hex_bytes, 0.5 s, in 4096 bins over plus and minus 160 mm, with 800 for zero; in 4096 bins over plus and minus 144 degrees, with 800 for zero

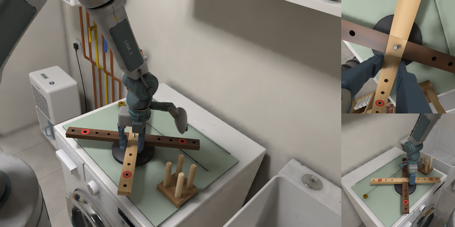R -41 643 656, 0 100 0, 100 0 -2, 35. Camera 716, 6 60 80, 99 -10 0

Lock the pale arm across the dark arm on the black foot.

7F98018088017FD7FC71C
